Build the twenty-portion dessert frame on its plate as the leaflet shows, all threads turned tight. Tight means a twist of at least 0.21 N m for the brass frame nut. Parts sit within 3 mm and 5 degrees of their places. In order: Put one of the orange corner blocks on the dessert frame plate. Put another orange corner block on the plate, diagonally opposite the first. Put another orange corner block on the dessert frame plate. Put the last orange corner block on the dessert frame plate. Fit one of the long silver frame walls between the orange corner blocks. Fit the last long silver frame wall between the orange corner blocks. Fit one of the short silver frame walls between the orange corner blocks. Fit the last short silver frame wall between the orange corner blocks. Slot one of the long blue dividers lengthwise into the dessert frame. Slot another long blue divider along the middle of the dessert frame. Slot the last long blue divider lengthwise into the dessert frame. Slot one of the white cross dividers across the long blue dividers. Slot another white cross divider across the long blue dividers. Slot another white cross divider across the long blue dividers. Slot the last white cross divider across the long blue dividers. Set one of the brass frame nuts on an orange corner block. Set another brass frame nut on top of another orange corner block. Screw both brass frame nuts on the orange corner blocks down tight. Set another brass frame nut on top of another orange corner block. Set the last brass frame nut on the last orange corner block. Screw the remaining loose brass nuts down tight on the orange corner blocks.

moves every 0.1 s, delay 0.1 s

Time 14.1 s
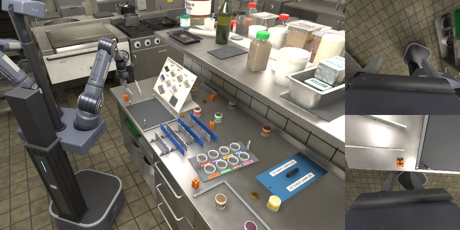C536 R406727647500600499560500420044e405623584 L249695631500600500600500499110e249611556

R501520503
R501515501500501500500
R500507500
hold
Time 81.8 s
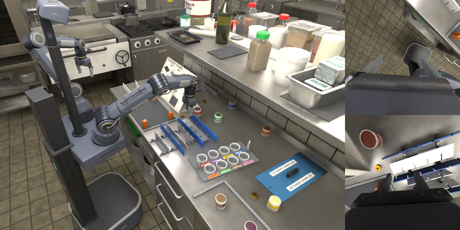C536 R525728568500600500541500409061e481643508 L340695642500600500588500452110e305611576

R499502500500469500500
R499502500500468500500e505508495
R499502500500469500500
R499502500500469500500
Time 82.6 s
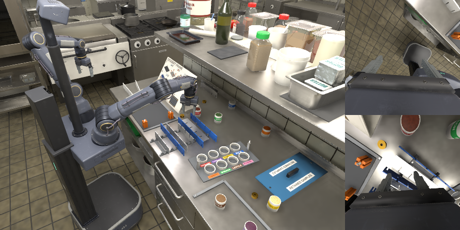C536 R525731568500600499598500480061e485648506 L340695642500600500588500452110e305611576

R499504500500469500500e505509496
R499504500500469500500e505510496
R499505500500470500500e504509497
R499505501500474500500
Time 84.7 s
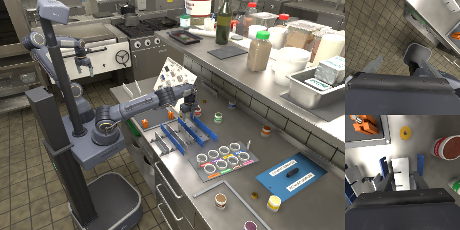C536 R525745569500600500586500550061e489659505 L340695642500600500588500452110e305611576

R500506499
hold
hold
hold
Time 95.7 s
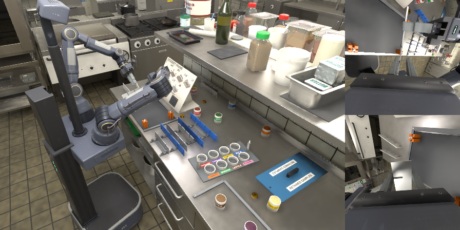C536 R455707616451571550550570450050e484647510 L434696607549571450549429449020e341615614

L502506499501501499500
L502505498501501499500
L503505496
L505507494
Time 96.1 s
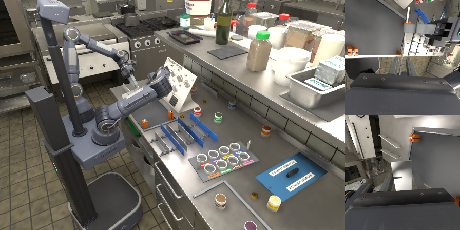C536 R455707616451571550550570450050e484647510 L436699607550571450547430447020e343616616

L506509492
L507510491
L507510492
L505508494
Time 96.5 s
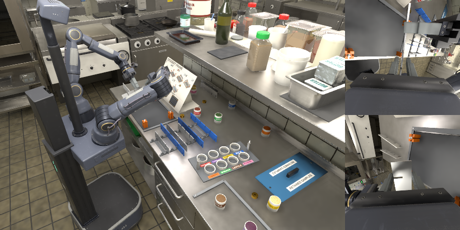C536 R455707616451571550550570450050e484647510 L439703603550571450547430447020e347617618

L502505495
L501502497
hold
hold
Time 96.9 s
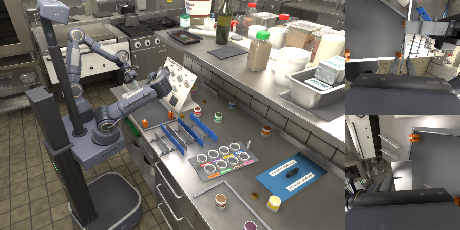C536 R455707616451571550550570450050e484647510 L440706602550571450547430447020e348618618

L499499499500500500480
hold
hold
hold
hold
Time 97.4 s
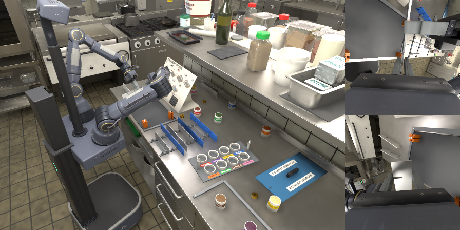C536 R455707616450571550550570450050e484647510 L440706602550571450547430447004e348618618

hold
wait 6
R499499499500500500520
hold
hold
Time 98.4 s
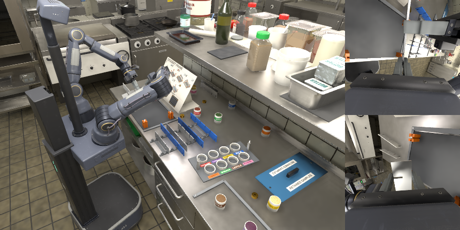C536 R455707616450571550550570450052e484647510 L440706602550571450547430447003e348618618

hold
hold
hold
R501496498
R505491494
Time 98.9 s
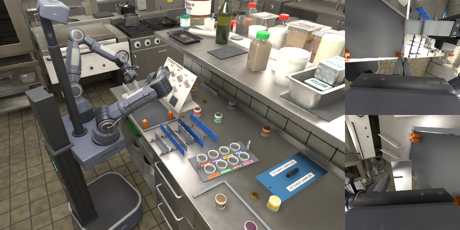C536 R455706616450571550550570450070e484647510 L440706602550571450547430447003e348618618

R509485489
R513480486
R513479485
R510483488
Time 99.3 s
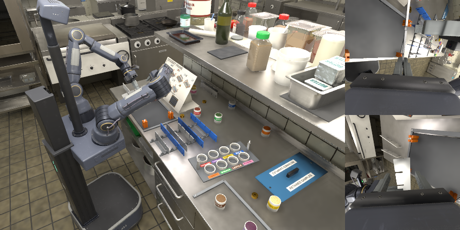C536 R461699610450571550550570450070e482644504 L440706602550571450547430447003e348618618

R508489490499500499500
R507495492497500497500
R510498489493500493500
R515498483490500489500
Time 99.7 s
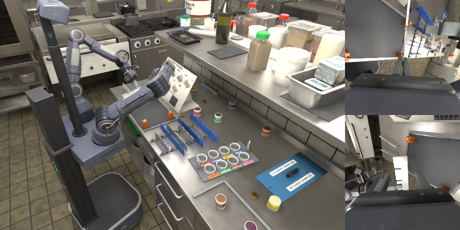C536 R465696606454576546554565446070e480640502 L440706602550571450547430447003e348618618

R519498478487500486500e487484503
R523498475484500484500
R526498473482500483500
R527496472482500482500 L499499500
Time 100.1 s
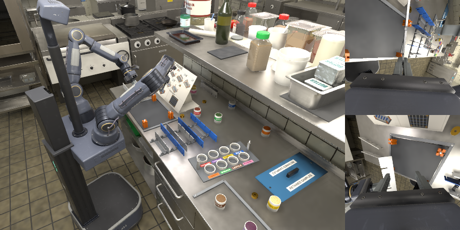C536 R475695596474593526566537434070e473632504 L440706602550571450547430447003e348618618

R525496473483500483500
R523495476485500485500
R518496481488500488500
R512497486491500491500
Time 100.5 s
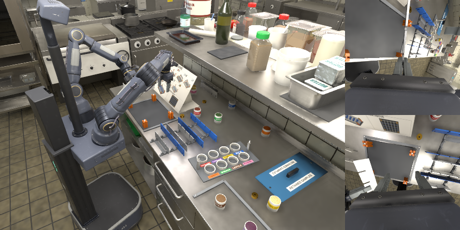C536 R485693586495600505570507429070e468627507 L440706602550571450547430447003e348618618

R506498486495501494500 L498499500501500501500
R501499483 L497500501503500503500
R498500472499502500500 L496500502507500507500
R496501460500504500500e488488468 L494501505511499511500
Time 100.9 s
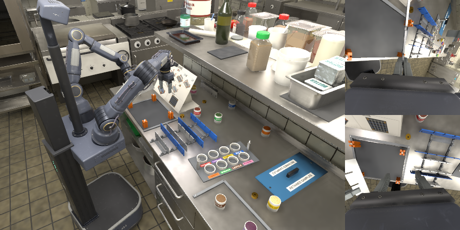C536 R487693579500600500570500428070e466625505 L439706603547575452550433445003e349618617

R496501451500505500500 L492502506514499514500
R496501447500506500500 L490503507516499516500
R496501446500506500500 L489502509517499517500
R495500446500505500500 L488501510517499518500
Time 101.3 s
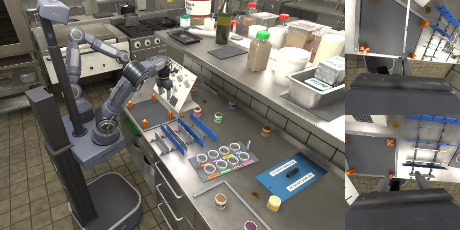C536 R485694555501600501563500422070e452616486 L436707606526593474564463432003e354613607

R495500447500505500500 L489501510516499516500
R495501447500506500500 L490501509515499515500
R495501448499505501500 L492500507512499512500
R495500446499505501500 L494499505509499508500
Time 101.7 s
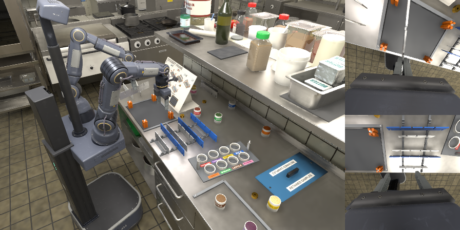C536 R484695532500600501556500417070e432609479 L432708610505600496570494429003e361611601

R495500447500506500500 L496499502505500505500
R495501448500506500500
R496501453499504500500
R496500460499504500500 L499499500
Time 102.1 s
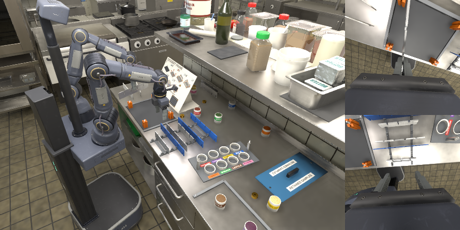C536 R482695510500600501550501413070e416606481 L431708611500600500570500429003e363612600

R496500469
R497500478499502500500
R498500487
R499499495500501500500
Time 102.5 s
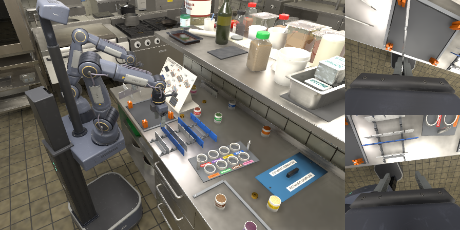C536 R481696500500600500547500412070e412605482 L431708611500600500570500429003e363612600

hold
hold
hold
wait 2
L499501497500495500500
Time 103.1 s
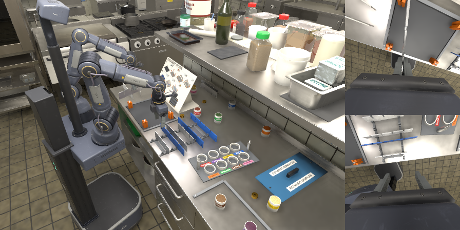C536 R481696499500600500546500411070e411605482 L431708611500600500570500429003e363612600

L500504495500490500500
L500507491500483500500
L501510488500477500500
L501511486500473500500
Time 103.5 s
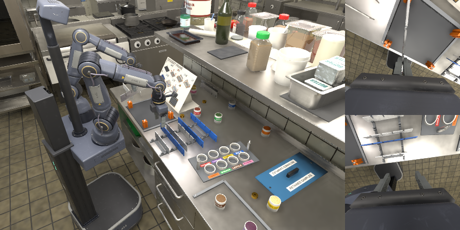C536 R481696499500600500546500411070e411605482 L432711607500600500585500448003e365611597

L501512486500471500500
L501512485500471499500
L502512485500471499500
L502512485500470500500
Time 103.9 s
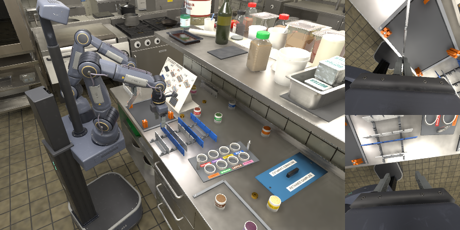C536 R481696499500600500546500411070e411605482 L433717601500600500599500490003e370612592

L501512485500471500500
L501512486500473500500
R498499500 L501511487500474499500
L500509489500478499500
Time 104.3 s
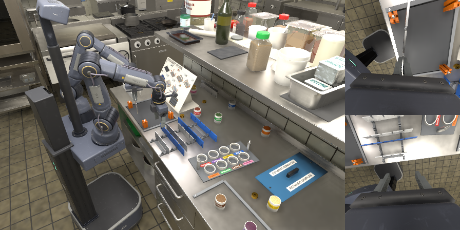C536 R481696499500600500546500411070e412605482 L434723595500600500595500532003e375612586

L500508491500483500500
L500508494500489500500
L499507497500494500500
L498505499
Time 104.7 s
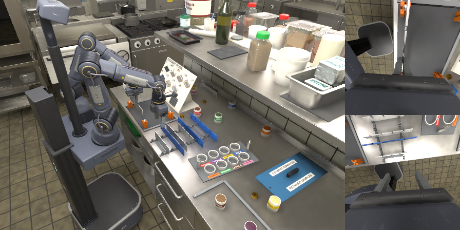C536 R481696499500600500546501411070e411605482 L434726592500600500587500549003e378613582

hold
L499499500500500499500
hold
hold
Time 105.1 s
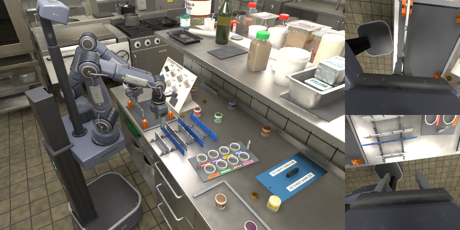C536 R481696499500600500546501411070e411605482 L434727592500600500587500550003e379614582

hold
hold
L498498500
hold
hold
L499499500
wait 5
L499500500
L499502500
